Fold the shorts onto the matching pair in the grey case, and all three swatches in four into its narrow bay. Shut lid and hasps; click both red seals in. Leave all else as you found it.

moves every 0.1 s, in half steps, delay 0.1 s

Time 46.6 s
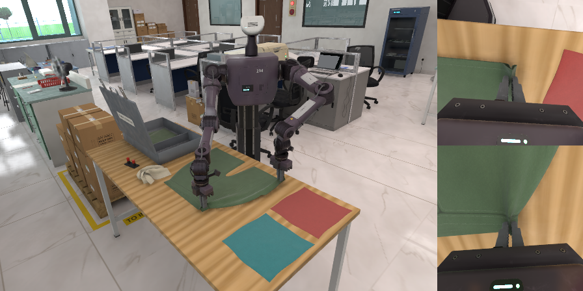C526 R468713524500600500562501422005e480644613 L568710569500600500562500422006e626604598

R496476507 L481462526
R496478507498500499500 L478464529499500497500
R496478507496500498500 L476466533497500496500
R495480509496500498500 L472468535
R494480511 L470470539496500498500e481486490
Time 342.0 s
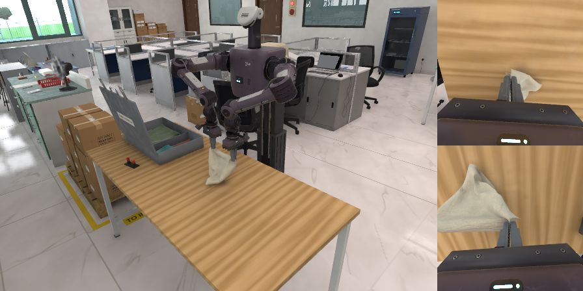C526 R480681615500600499436501577002e440575664 L507682577500600500423500436003e561580538

R460454490 L471452482
R460458490 L470456480
R459460487 L470458480
R458462485 L469462477
R457462484 L467464473e477466508
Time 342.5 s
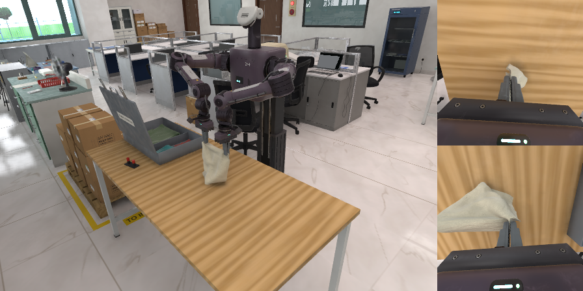C526 R470669610500600499436501577002e439568668 L498670572500600500423500436003e558574539

R456464481 L466464471e476456510
R456466477 L462464469e479466509
R455468474 L461466466e476480510
R453468473 L461468463e476482510
R452470470 L460470461e468472517
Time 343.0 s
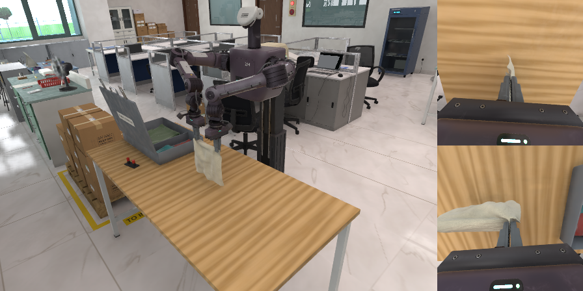C526 R459660602500600499436501577002e439562668 L487661564500600500423500436003e553566541

R452474470 L459472462e467470519
R459478476 L465476468e471480516
R470484484 L476484476
R483492493 L490490485
hold
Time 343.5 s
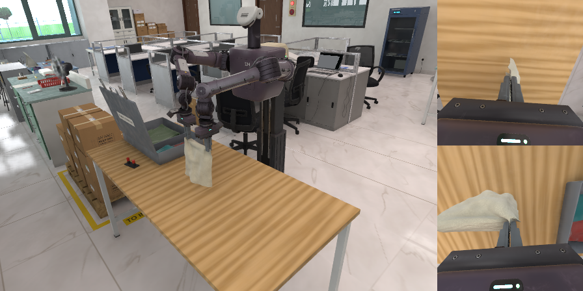C526 R449655594500600499436501577002e442559664 L477656556500600500423500436003e546560545

hold
R498498508
hold
hold
hold
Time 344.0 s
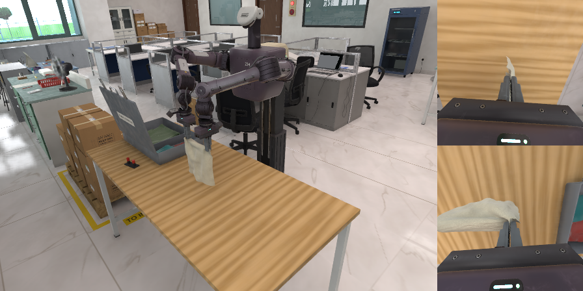C526 R449655594500600499436500577002e442559664 L477655556500600500423500436003e546560545

hold
hold
hold
hold
hold
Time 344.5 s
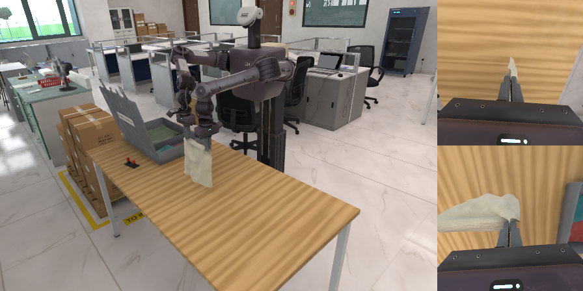C526 R449655594500600499436500577002e442559664 L477655556500600500423500436003e546560545

hold
hold
hold
hold
hold
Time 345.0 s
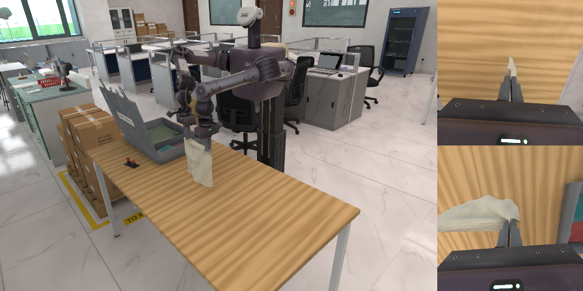C526 R449655594500600499436500577002e442559664 L477655556500600500423500436003e546560545

hold
hold
hold
hold
hold
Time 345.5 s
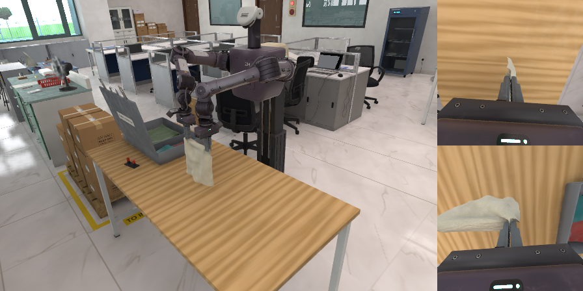C526 R449655594500600499436500577002e442559664 L477655556500600500423500436003e546560545

hold
hold
hold
hold
hold
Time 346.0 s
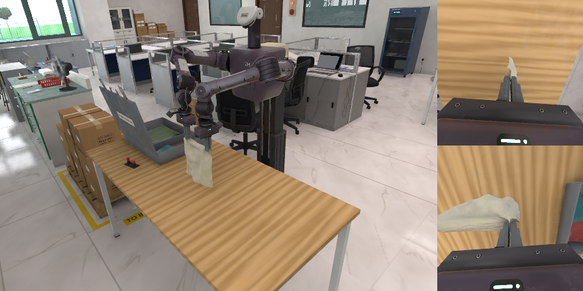C526 R449655594500600499436500577002e442559664 L477655556500600500423500436003e546560545

hold
hold
hold
hold
hold
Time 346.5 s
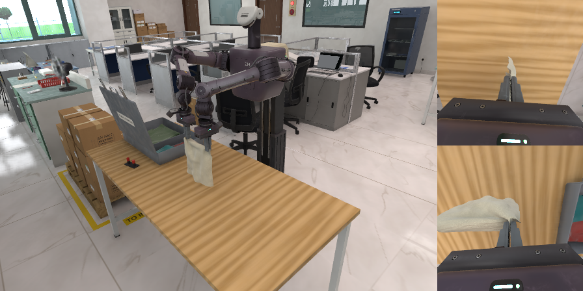C526 R449655594500600499436500577002e442559664 L477655556500600500423500436003e546560545

hold
R498502508 L504500500
R500510509 L506510501
R503522511 L509522505
R509534514 L513534509500502500500
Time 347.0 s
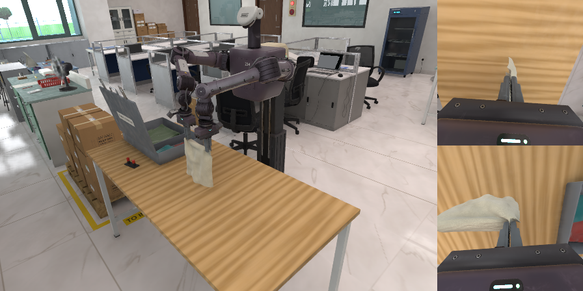C526 R449656594500600499436500577002e442560664 L477657556500600500423500436003e546561545

R511540517502502501500 L518540512
R515540519 L522538514
R519536524 L525536518
R522532527 L527532521
R525530529e497514501 L533530524
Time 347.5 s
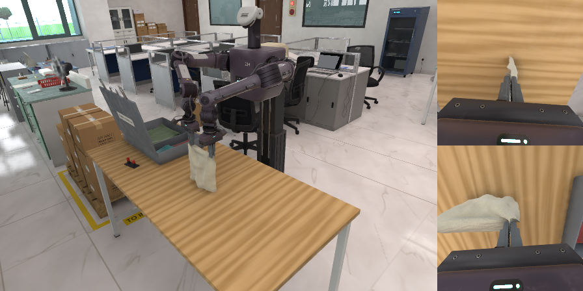C526 R454667598500600500437500578002e441565664 L481667560500600500422500437003e547566544

R529528531e500508500 L534528525
R532528533e497514501 L536528526e505510498
R531526535 L538526527
R531526535 L537524529
R530528534 L537528529
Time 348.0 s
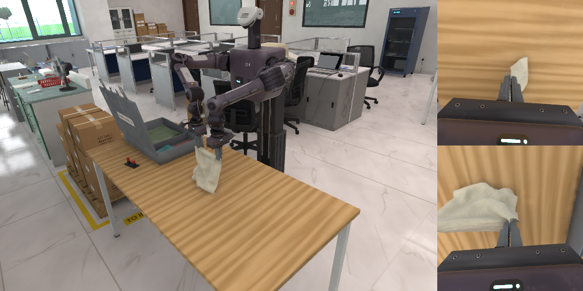C526 R463674605500600500437500578002e440569666 L490675567499600500422500437003e550569542

R530530534 L536528526
R529530531 L535528523
R527530530 L533530522
R527530530 L534532525
R527532530 L533530524
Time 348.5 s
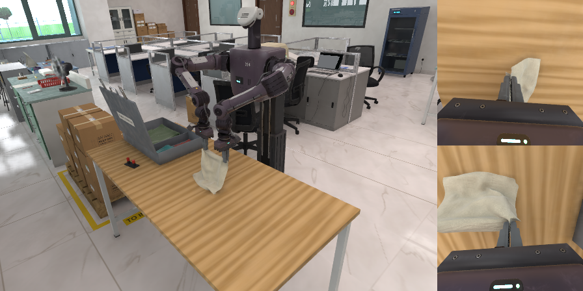C526 R471682611500600500437500578002e439574666 L498683574499600500422500437003e552574541

R527532530 L533530524
R525532529 L533532522
R525532529 L533532522e496516503
R527534530 L533532524
R527534530 L531532523
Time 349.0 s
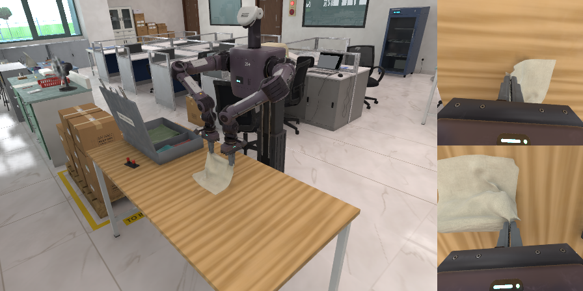C526 R479691618500600500437500578002e439580666 L506692580499600500422500437003e553579541

R525534529 L533534522
R523532528502500501500 L531532523
R524532531 L533532524e504530502
R527532530e507522490 L533532522e512540502
R525534529 L532532521e512538502
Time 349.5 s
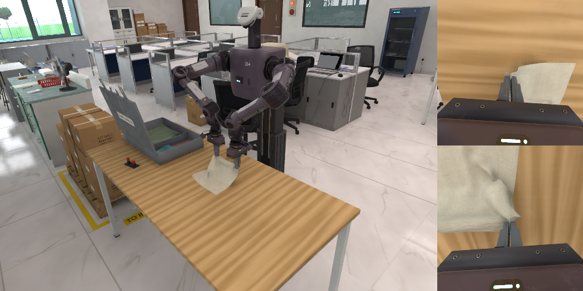C526 R486700624500600500437500577002e441587664 L514701586499600500422500437003e553586541

R525534529 L532534521
R523534528 L530534520
R523534528 L530534520e508534506
R523534528 L530532520e517540507
R518528525 L527526517e515532506
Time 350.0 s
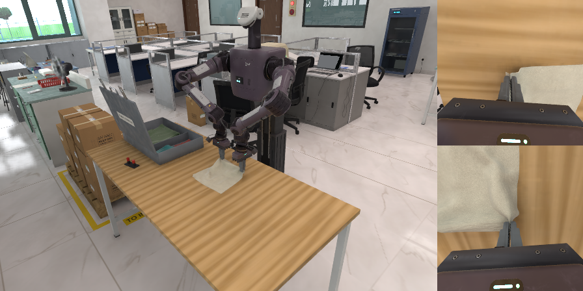C526 R494709630500600500437500577002e443594662 L521710592500600500422500437003e556595542

R514520521502500501513e505526507 L523520512498500499512
R507510517 L517510507
R502502517502502501528 L514502503498500499528
R498498517 L515496501
R501494514500500500517 L512492502500500500529
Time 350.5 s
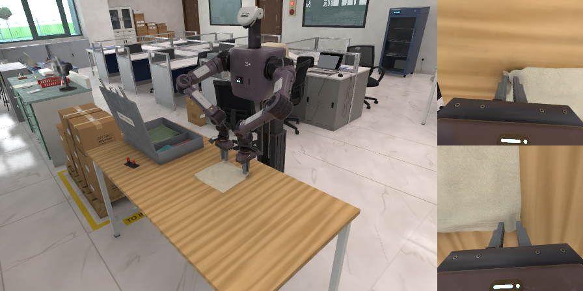C526 R497713634500600501437500578030e444599663 L526714594500600500422500437018e558600543

R502486513 L512486499
R502480513 L512482499
R501472512 L511472501
R500468509 L506466501
R502478505 L504478502
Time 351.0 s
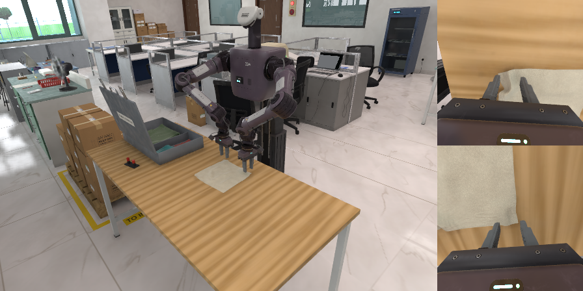C526 R497708637500600501437500578040e442597666 L528708594500600500422500437040e561598541

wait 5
L499498502
R502500501
hold
hold
hold
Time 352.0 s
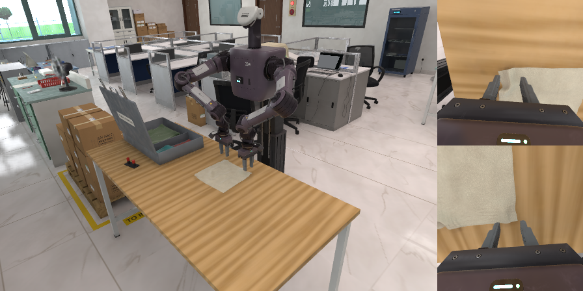C526 R497706637500600501437500578040e442595666 L528707594500600500422500437040e562596541

R501492503500508500500 L501492503
R499486502499516502500 L501484503
R496480498499522502500 L499478502
R495476497500528500503 L498474504500500500503
R494474499500532500500 L497472501
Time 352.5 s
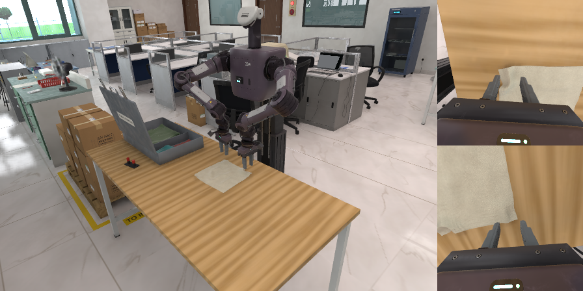C526 R496703637500600500448499585040e441595667 L528703594500600500422500437040e563595540

R492474498500532500500 L496472500
R491474495500530500500 L493474501
R491474495500530500500 L493474501
R489474494499530502500 L492474498e492480498
R489476494499530502500 L492476498
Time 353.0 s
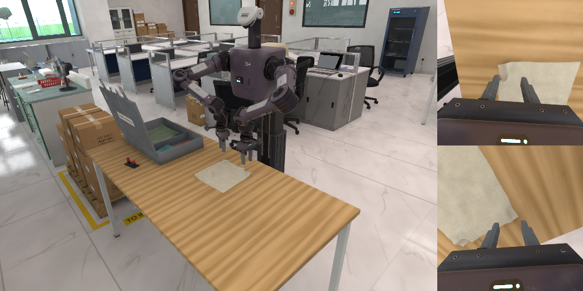C526 R494696635500600501476499597043e439593670 L526696593500600500422500437043e563591539

R490478493498532499500 L491476500
R489478494500532500500e492484507 L491476500
R488478493500530500500e495486504 L489476499
R489478492500530500500 L488478496
R487478491500530500500 L487478495
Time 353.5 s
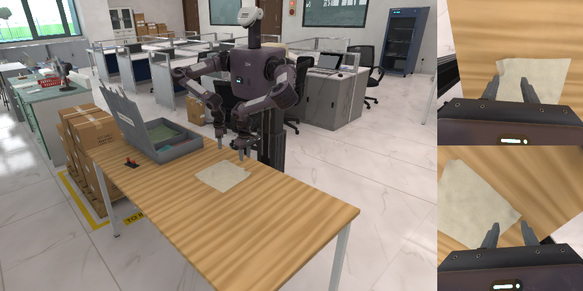C526 R490690633500600500505500600043e437590673 L524690593500600500422500437043e562587539

R485478490500530500500 L485478494
R483480489500532500500 L483480493
R481480490500532500500 L480480491
R480480487500530500500 L477480492
R478480486500530500500e498476499 L476480490
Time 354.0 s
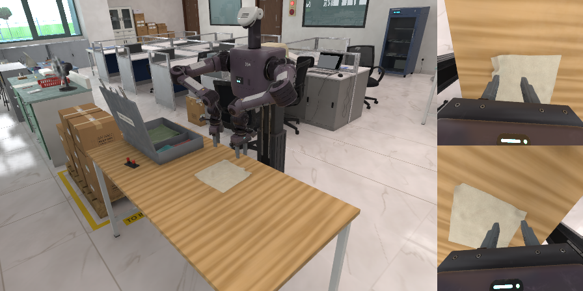C526 R486684629500600500535500594043e436588676 L518684590500600500422500437043e561584539

R479480484499530502500e496464495 L475480487
R479480484499530502500e497470496 L473480488
R477482483500532500500 L471482487
R475482482500532500500 L469482486
R473482483500530500500 L469482486
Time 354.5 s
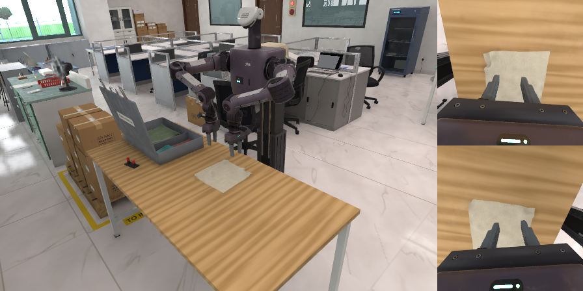C526 R479679624500600500561500579043e435582676 L511679586500600500422500437043e558581539

R474482481500528500500 L469484486
R479486484500524500500e500488500 L475486487e486486501
R485490490500518500500e498482499 L482490491
R493494496500510500500 L491494495
hold
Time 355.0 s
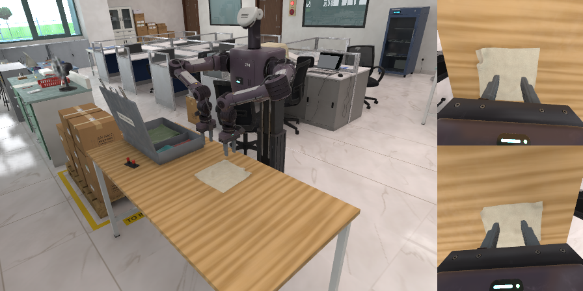C526 R473676620500600500577500564043e435579676 L503676582500600500422500437043e556578540

R502498501
hold
hold
hold
R505516498 L504516502
R512534495499498502500 L507534504500498500500
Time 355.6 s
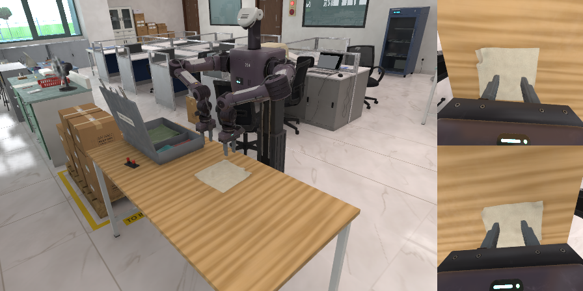C526 R473676620500600500577500563043e435578676 L503676582500600500422500437043e556578540

R514552491500496500500 L511552506500496500500
R514564487498496499500 L512562504500496500500
R516570488498496499500 L513568505500496500500
R515570490499496502500 L511570506500496500500
R513570493499496502500e518536475 L509570505500496500500e488536510
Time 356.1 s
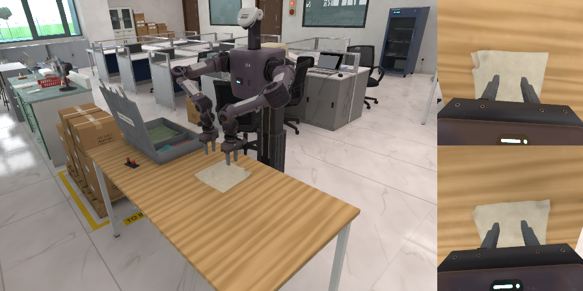C526 R476692616500600500575500566043e438588670 L506692583501600500425500434043e555586540

R510570494498496499500e517536480 L507570504500496500500e488534510
R506570497e518538483 L505570503e489536512
R505568498 L504568505499498502500e488538514
R505556498 L503556504
R504542500 L503540504
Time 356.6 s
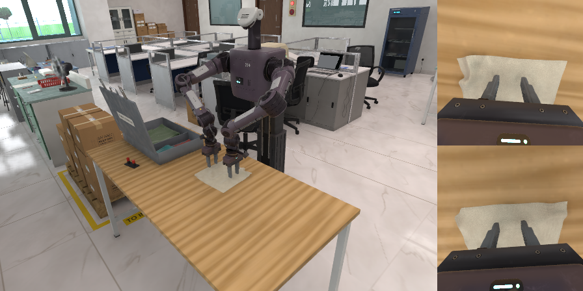C526 R478712615500600500574500568043e443598665 L507712584501600500426500432043e552596544

R502520501499500502500 L501520503
hold
R501498503
L501500503
hold
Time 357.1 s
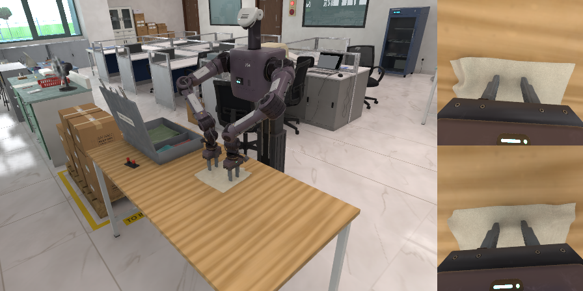C526 R479716615499600499574501568043e445602664 L507716584500600500426500432043e551600545

hold
R502500501
R502502501 L501502503
R501504503 L501504503
L502506501
R501502503 L502506501
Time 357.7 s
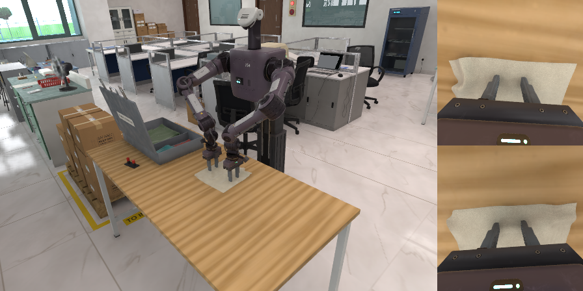C526 R479717615499600500574501568043e445602664 L507717584500600500427500432043e551600545

L501506503
R502502501 L501506503
R500502500 L501508503
R499502502 L501506503
R499502502
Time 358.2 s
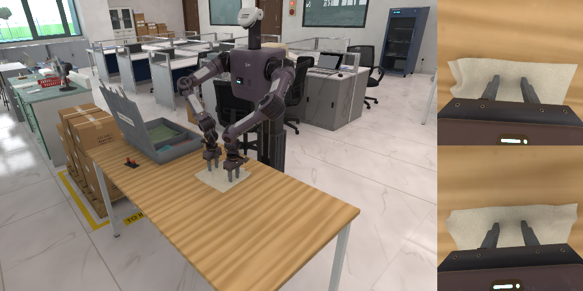C526 R479717615499600499574501568043e445603664 L507718584500600500426500432043e551601545

R499504502
hold
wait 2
R499504502500500500495 L501504503503500499496
hold
L501506503500500500500
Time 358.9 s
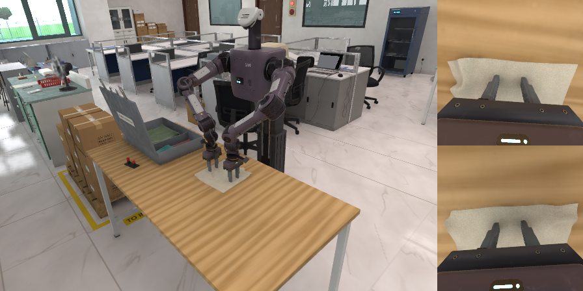C526 R479718615500600500574500568043e445603664 L507718584500600500426500432043e551601545

hold
hold
hold
hold
L502504501
